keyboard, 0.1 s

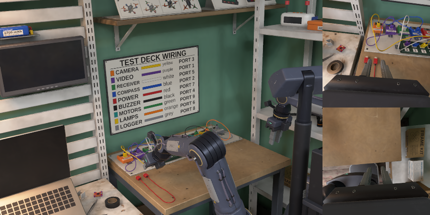R 471 691 1544, -11 98 17, 85 0 53, 27. L -88 752 1476, -40 68 61, 84 0 55, 26. Base. Camera 821, -1 32 95, 100 5 0

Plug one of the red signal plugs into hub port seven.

L> a3 f5 w4
